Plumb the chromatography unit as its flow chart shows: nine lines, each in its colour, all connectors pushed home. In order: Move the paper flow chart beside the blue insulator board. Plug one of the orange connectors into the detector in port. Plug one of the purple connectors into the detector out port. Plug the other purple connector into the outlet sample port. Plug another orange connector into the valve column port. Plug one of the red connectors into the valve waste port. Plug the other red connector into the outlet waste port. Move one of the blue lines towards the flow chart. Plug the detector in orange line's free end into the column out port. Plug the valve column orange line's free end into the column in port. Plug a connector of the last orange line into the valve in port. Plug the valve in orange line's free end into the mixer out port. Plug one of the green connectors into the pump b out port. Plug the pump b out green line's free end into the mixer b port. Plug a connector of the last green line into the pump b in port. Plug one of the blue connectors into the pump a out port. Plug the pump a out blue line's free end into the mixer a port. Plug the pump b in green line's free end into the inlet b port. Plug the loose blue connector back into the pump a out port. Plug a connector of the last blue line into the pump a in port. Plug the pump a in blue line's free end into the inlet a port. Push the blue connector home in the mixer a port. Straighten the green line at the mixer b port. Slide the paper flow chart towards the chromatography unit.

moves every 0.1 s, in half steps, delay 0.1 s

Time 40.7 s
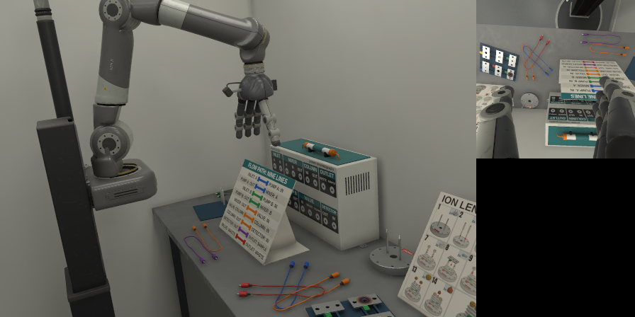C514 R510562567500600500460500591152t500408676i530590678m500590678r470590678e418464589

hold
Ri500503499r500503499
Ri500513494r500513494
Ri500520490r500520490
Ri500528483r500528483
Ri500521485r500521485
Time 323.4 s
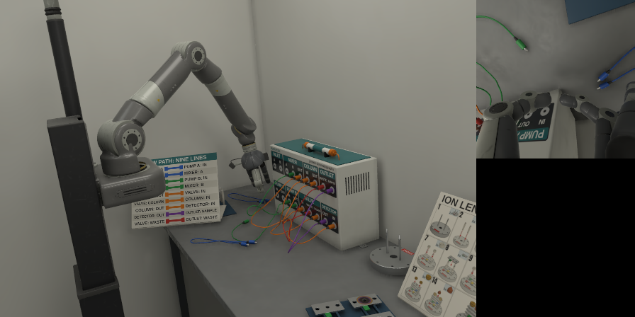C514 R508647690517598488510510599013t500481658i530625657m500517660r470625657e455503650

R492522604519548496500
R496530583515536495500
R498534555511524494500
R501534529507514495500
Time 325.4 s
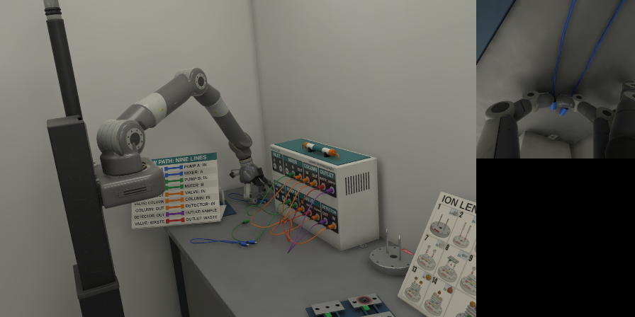C514 R504668718518598497551493586005t500484657i530621660m500512658r470619662e452526668

hold
Rt500504500m500496500r500505495
Rt500505500m500495500
Rm500495500
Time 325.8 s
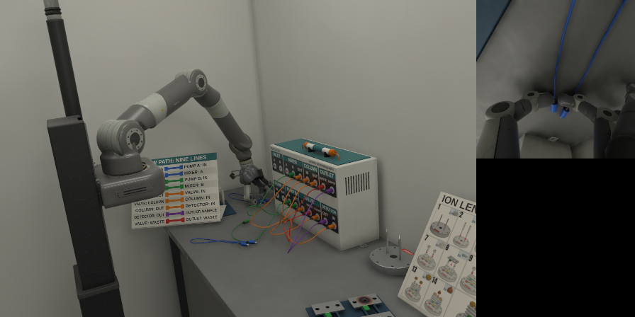C514 R504669718518598497552493585006t500484657i530624657m500514660r470622660e452527668

Rt500504501m500495500
Rt500501499i500499501m500496497r500504496
Rt500502498i500495504m500494496r500502498
Rt500503498i500494505r500501499
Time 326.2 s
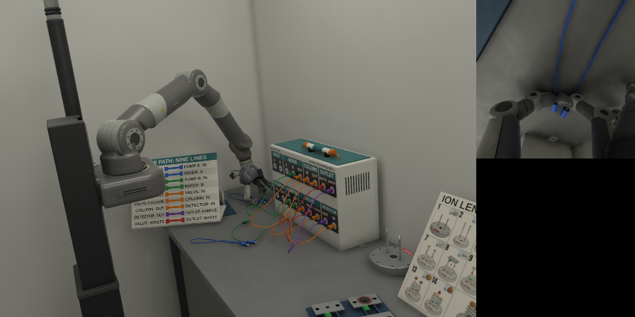C514 R504669718518598497552493585000t500488658i530624657m500510661r470619662e452527668

Ri500493505r500501500
Ri500494504r500501499
Ri500495504r500501499
Rr500498501
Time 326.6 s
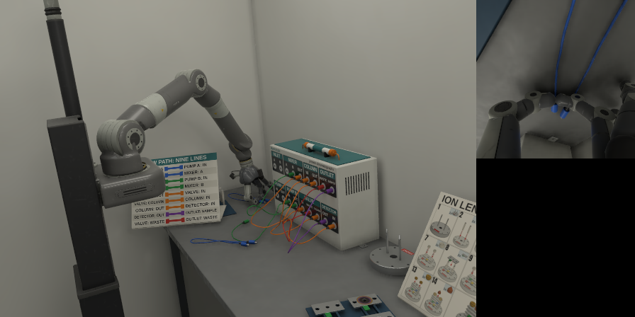C514 R504669718518598497552493585000t500488657i530616663m500510660r470618663e452527668

Ri500498502r500496503
R500490500
R500478498500498500500i500497502r500496503
R502460492498494502500
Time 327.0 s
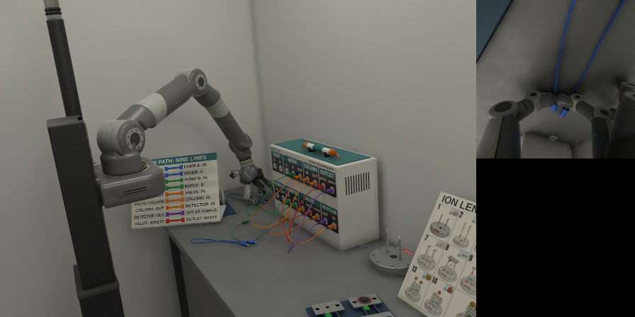C514 R504668718518598497551493585000t500488657i530614665m500510660r470614665e452526668

R501446482495490503500
R503442462493478507500
R505446440488466510500
R514454415484456511500
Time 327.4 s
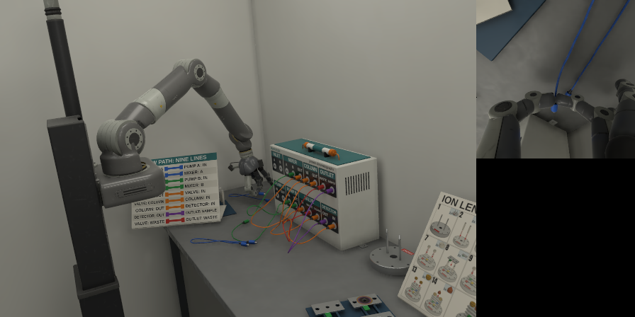C514 R504657712516599495540498592000t500488657i530612666m500510660r470612667e453517663

R517462399479446512500
R513466401475442512500
R507472408474442509500
R505488407470438507500
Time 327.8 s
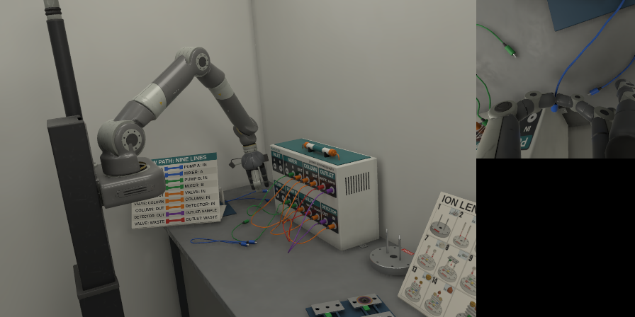C514 R507648691512598485499515599000t500488657i530612666m500510660r470612667e458507651

R510504404471438503500
R523514411478454500500
R533518423484472499500
R536518440492486498500
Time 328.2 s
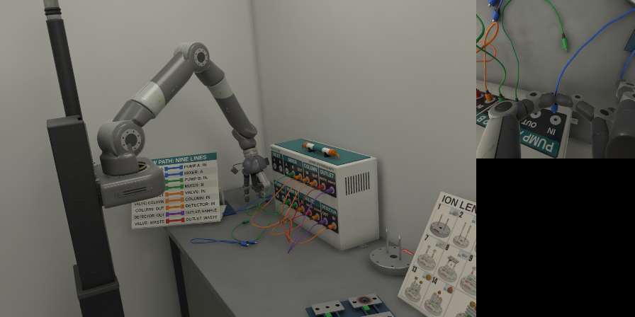C514 R510649671518595474461531587000t500488657i530612666m500510660r470612667e458503647

R533514455496494499500
R522508470
R513504484
R507502493
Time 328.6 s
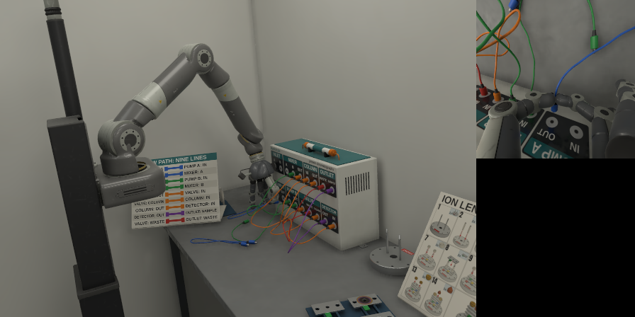C514 R517652662520594472457534584000t500488657i530612666m500510660r470612667e462505645

hold
hold
hold
R500498500503498496500
R500496502504496491500
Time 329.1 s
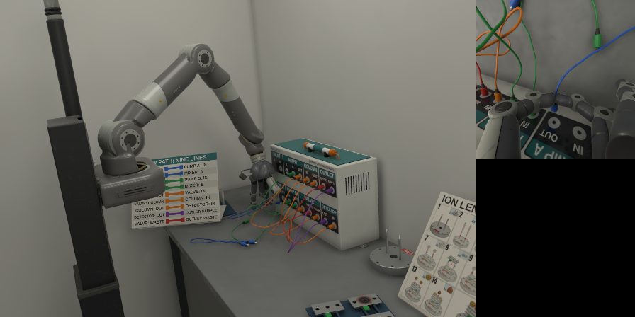C514 R517652662520594472457534584000t500488657i530612666m500510660r470612667e462505644

R498494502505496487500
R497494504507494487500
R497494504506494489500
R500496500505498493500
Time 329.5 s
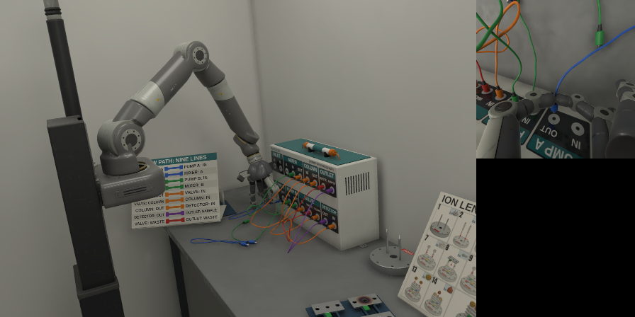C514 R517651662529593476457534584000t500488657i530612666m500510660r470612667e457502647

R500498500
hold
hold
R504498503
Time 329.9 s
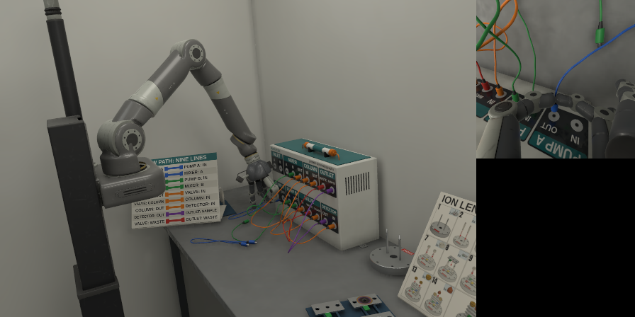C514 R517650663532592479458534584000t500488657i530612666m500510660r470612667e455501648

R507494505
R509496506
R509500504
R508504502
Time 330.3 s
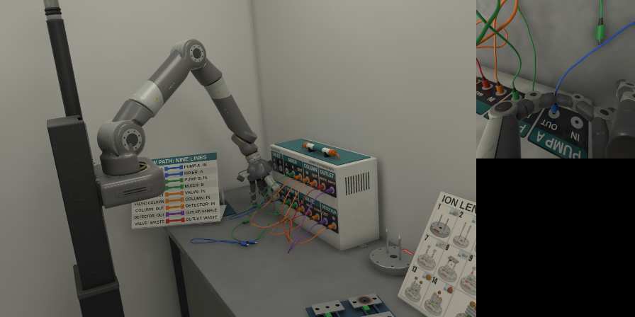C514 R519650664532592479458534584000t500488657i530612666m500510660r470612667e456501648

R508504502
R508502502
R506500503500498500500
R504498503
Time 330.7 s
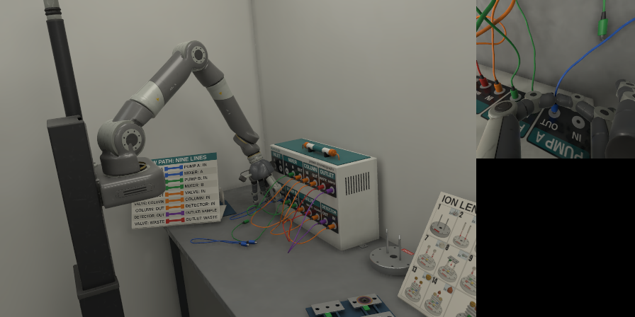C514 R520650664532592479458534584000t500488657i530612666m500510660r470612667e457502648

R504496503500496500500
R504496503500496500500
R503496505500496502500
Ri500499501m500493497r500499501
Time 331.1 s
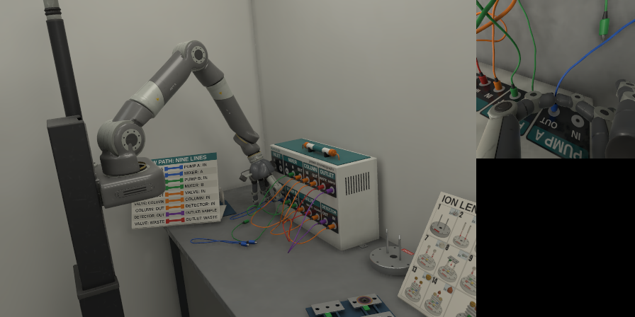C514 R520650664532593479455534583000t500488658i530612666m500510660r470612667e457502647

R502498502500498500500t500504498i500497502r500498501
Ri500495503m500492496r500497502
Rt500505497i500495503
Rm500491495r500496502
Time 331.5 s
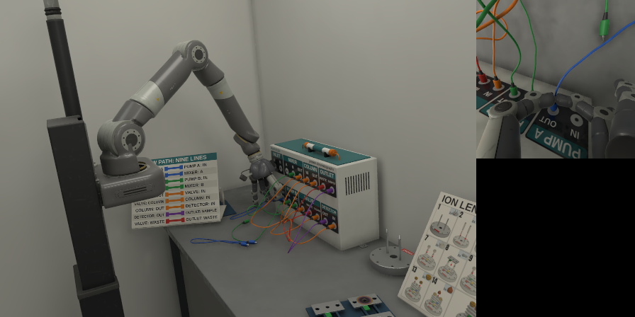C514 R520650665532593480454534582000t500487658i530610668m500509660r470610668e457502647

R504500501t500506497i500501500m500490495r500499500
R506502503500498500500t500506496i500503498m500490494r500502499
R509500506500496500500t500507496i500504498m500489494r500504498
R513500507500496502500m500488493r500503498
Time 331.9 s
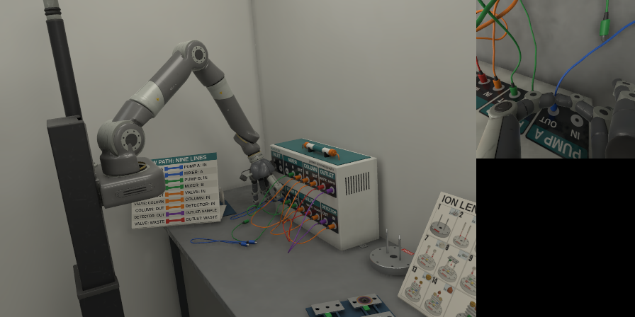C514 R521650665532593480454534582000t500487658i530609669m500509660r470609669e458502647

R515500507500496502500
R519498510t500508495m500487492
R519498510
R517498509t500509494i500500499m500486491r500499501
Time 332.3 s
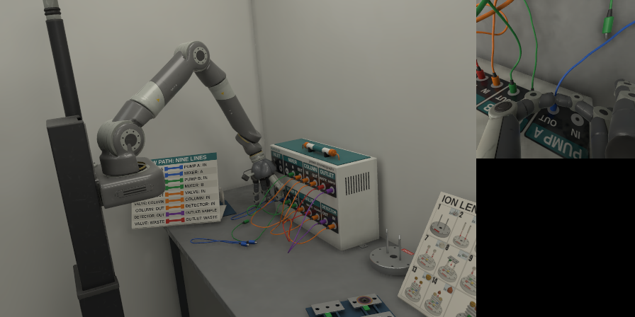C514 R522650665531593480452534581000t500487658i530612668m500509660r470611667e459503646

hold
R519498510t500510494i500499500m500484490r500498501
Ri500498501r500498501
Rt500511493i500498502m500483489r500498501
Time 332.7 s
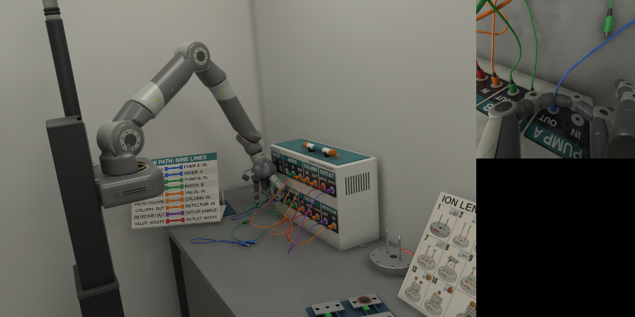C514 R522650665531593479452534581000t500488658i530611667m500509660r470610668e460503646

hold
Rt500512493i500498502m500481488r500498501
R517498509
R509498506
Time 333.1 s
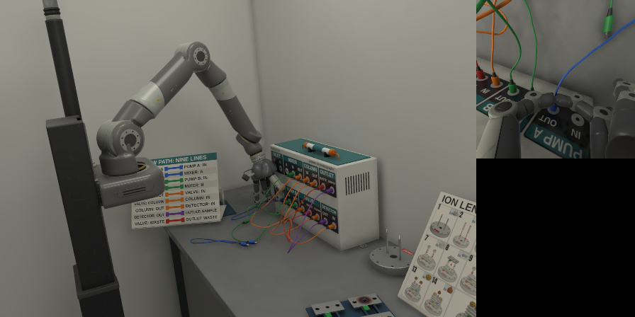C514 R522650665531593479452534581000t500488658i530609669m500509660r470608669e460503646

R502500502t500512492i500499500m500480487r500499501
R502500500t500508494i500504497m500486491r500504498
Rt500500498i500512491m500499497r500512492
Rt500494500i500515488m500507500r500515488
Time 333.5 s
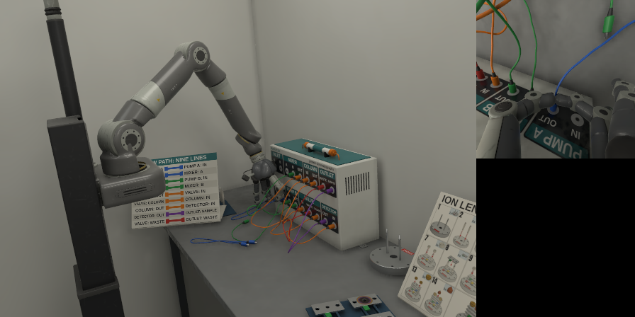C514 R522650665531593480451534581000t500488658i530608669m500509660r470608669e459503646

Rt500493500i500513490m500509500r500513490
Rt500493501m500509502
Rt500493501m500504501
Rt500497501
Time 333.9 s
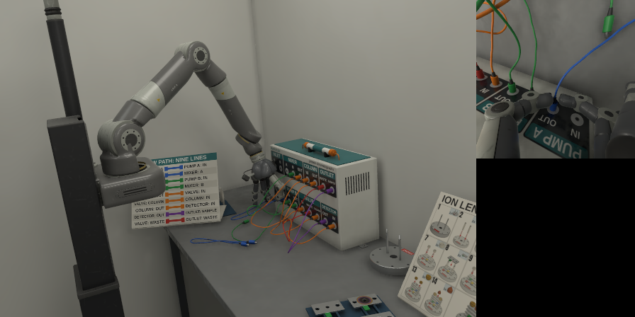C514 R522650665531593480451534581011t500482657i530625657m500517660r470624657e459503646

R498500500t500500501m500499500
R491494502t500501500
R486486508
R476476520t500501500
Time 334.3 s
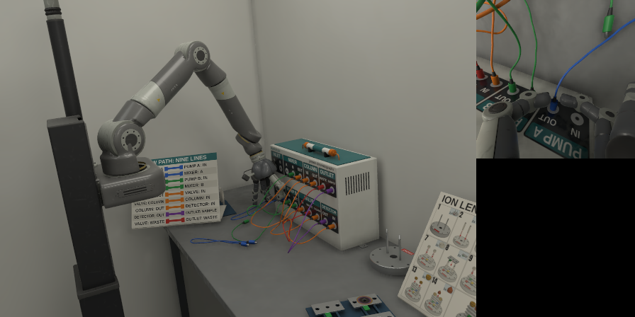C514 R522650666531593480451534581014t500480658i530625657m500517660r470625657e459502646

R467472532504498503500
R461478556507496505500
R461488578511496506500
R465508597513494509500
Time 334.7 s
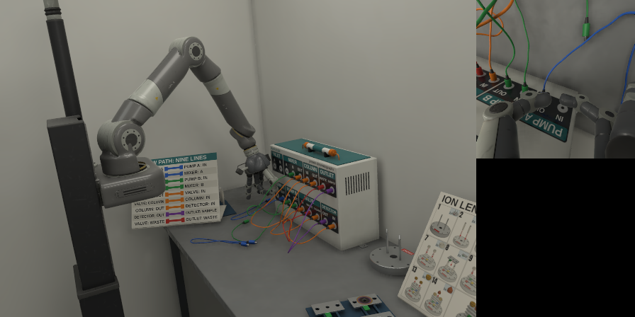C514 R515645673530594483449530581013t500481658i530625657m500517660r470625657e455498645

R470522606514494511500
R473526601516494511500
R477524589518492512500
R500516586522490514500
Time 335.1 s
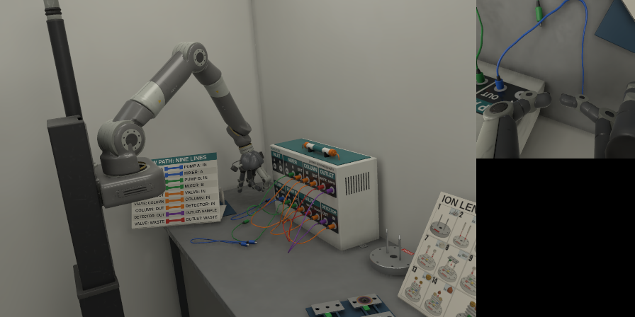C514 R508648696524597494444518581013t500481658i530625657m500517660r470625657e457504649

R525510582525490517500
R537516564524492515500
R531526541518494512500
R516530523511496506500
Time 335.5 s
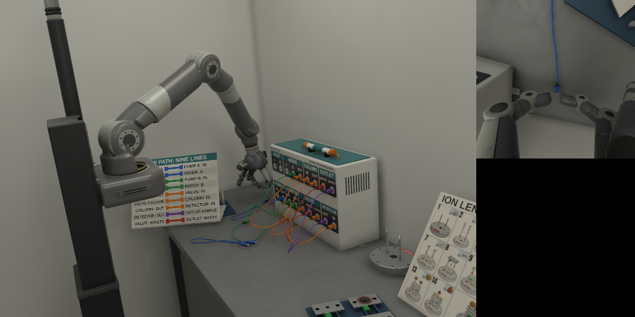C514 R510652714513599511438499578013t500481658i530625657m500517660r470625657e469513645

R508530512506498503500
R506524503504498501500
R504516499
hold
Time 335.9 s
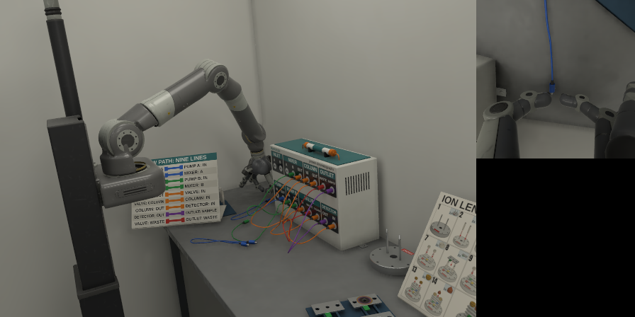C514 R513658718509598516436493577013t500481658i530625657m500517660r470625657e474521644

hold
hold
R497508495
R493514493
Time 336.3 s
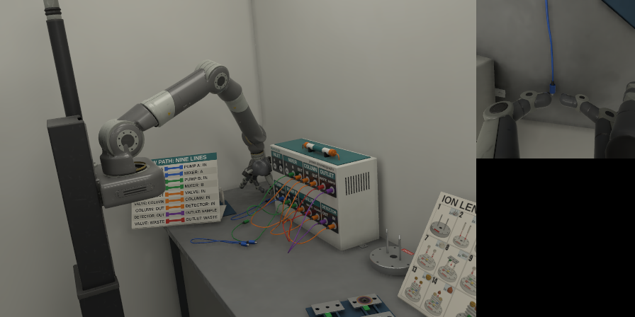C514 R513659718509598517436493577013t500481658i530625657m500517660r470625657e474521644

R491524492
R493530493
R495532495
R498528498
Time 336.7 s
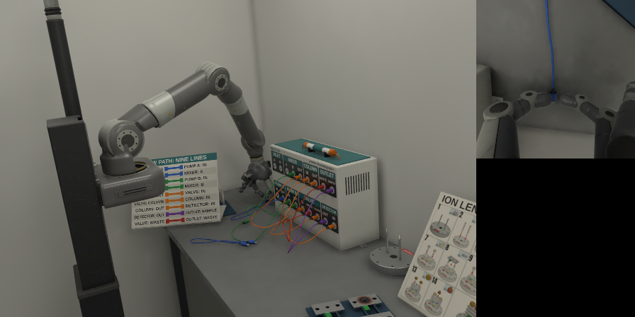C514 R511664716509598516436493577013t500481658i530625657m500517660r470625657e474523645

R500524498
R500516500
R500508500
hold
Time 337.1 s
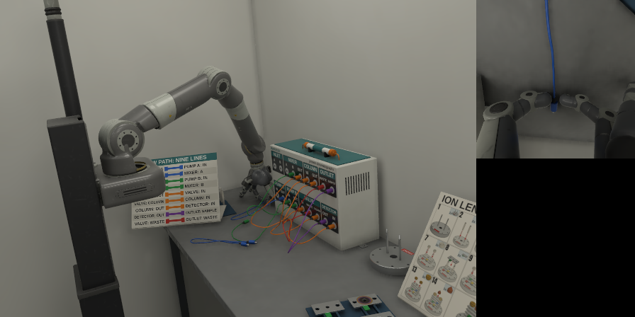C514 R511669716509598516436493577013t500481658i530625657m500517660r470625657e475527646

hold
Rt500503500m500496500
Rt500504500m500495500
Rm500495500
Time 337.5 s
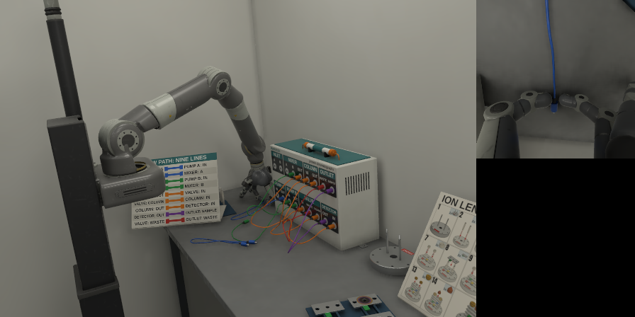C514 R511669715509598516436493577010t500482657i530625657m500515660r470625657e475527646

Rt500504500m500495500
Rm500495500
Rt500503501m500495500
Rt500499500m500499499
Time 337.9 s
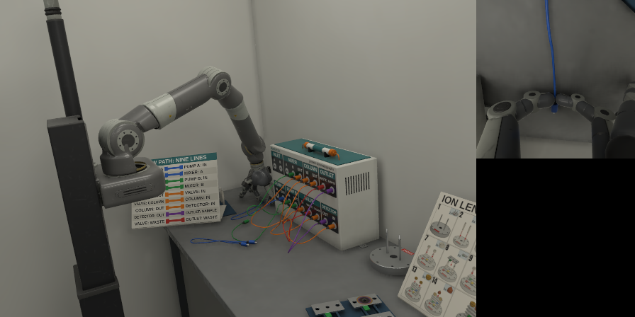C514 R511669715509598516436493577001t500486657i530625657m500510660r470625657e475527646

Rt500502499i500498502m500494497r500498501
Rt500503498i500496504r500496503
Rt500503499i500495504r500496504
Ri500495504r500493505
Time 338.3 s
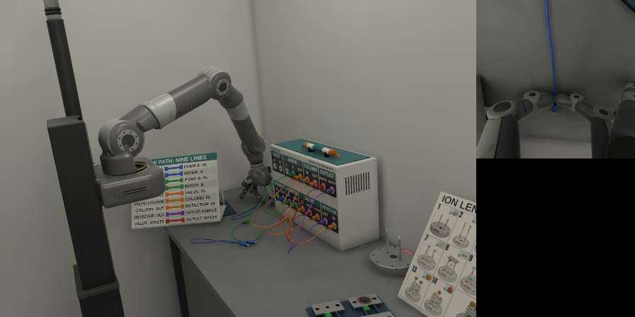C514 R511669716509598516436493577000t500486657i530622659m500508660r470621659e475527646

R500498500i500496503r500492506
R500490500i500494504
R500476498i500494504r500496503
R497454493496500499500i500493505r500496503
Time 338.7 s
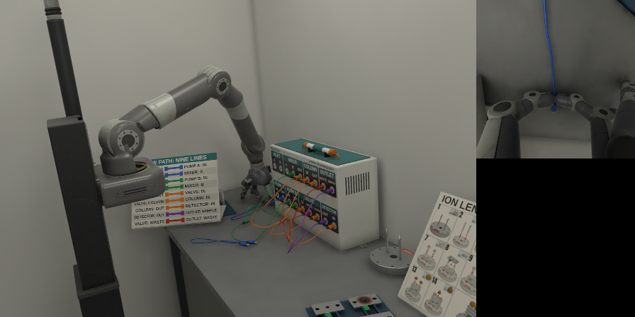C514 R511668716509598516436493577000t500486658i530615664m500508660r470614665e475526646

R491436484493504497500i500493505r500493504
R481432462485508495500i500493505r500493504
R473434440477512492500i500493504r500494504
R481440419475514491500i500496502r500497502
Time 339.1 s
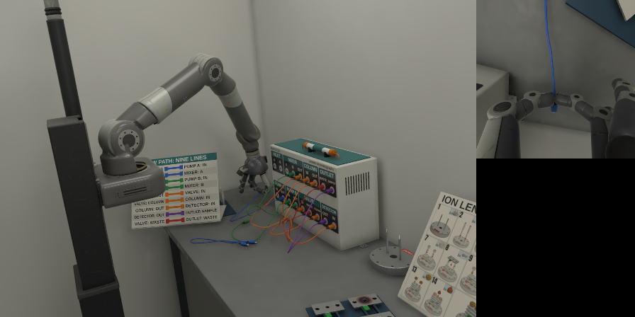C514 R508655709513599508439501579000t500486658i530607670m500508660r470607670e469515645

R492442405475514493500i500499500r500500501
R507436400479512494500i500503498r500502499
R518426404484508497500i500504498r500503498
R518422406484508497500i500505497r500504497
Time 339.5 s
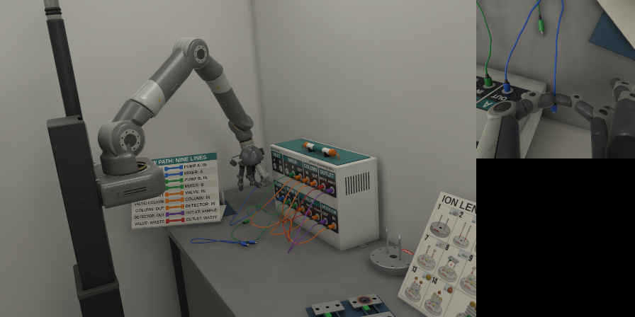C514 R507640689518598492447517583000t500486658i530606670m500508660r470606671e458499643

R516420407482510497500i500504498
R518424406482510497500i500503498r500503498
R524434405482510497500
R533456415486508499500
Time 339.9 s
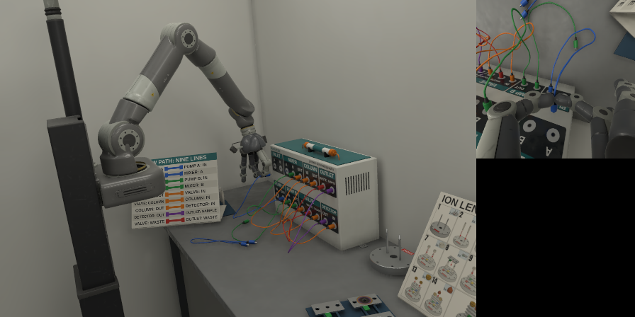C514 R511623668520596480453528584000t500486658i530611668m500508660r470610668e452487633

R540478430490506500500
R540496449492504498500r500501499
R533508464
R523510478498502500500i500497502r500498502
